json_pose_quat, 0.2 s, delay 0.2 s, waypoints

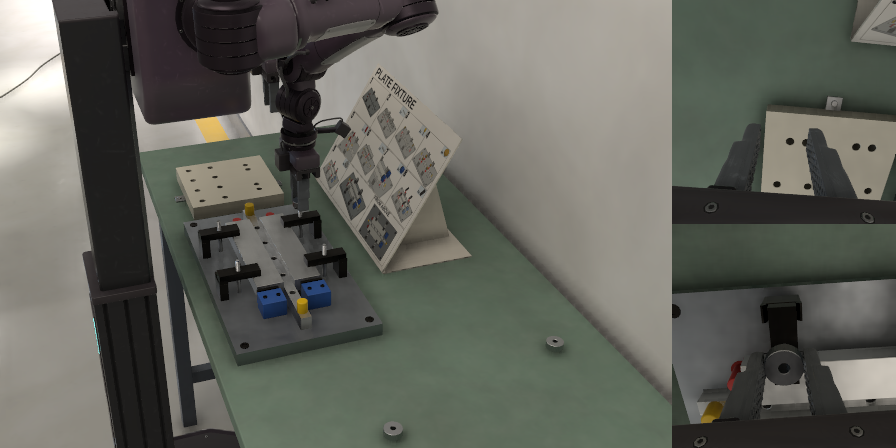R 254 54 109, 0 0 -100, 2 -100 0, 29. L 300 412 167, 0 0 -100, 0 -100 0, 36. Base. Camera -199 -1433 963, 29 81 -50, 94 -33 0
{"right": {"position": [0.254, 0.054, 0.109], "rotation": [0.000, -1.000, -0.009, 0.002], "gripper": 0.029}, "left": {"position": [0.300, 0.412, 0.167], "rotation": [0.001, 1.000, 0.000, 0.002], "gripper": 0.036}, "base": [0.000, 0.000, 0.000]}

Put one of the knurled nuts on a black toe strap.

{"right": {"position": [0.254, 0.053, 0.097], "rotation": [-0.003, -1.000, -0.009, 0.001], "gripper": 0.000}, "left": {"position": [0.300, 0.411, 0.167], "rotation": [-0.001, 1.000, -0.004, 0.004]}}
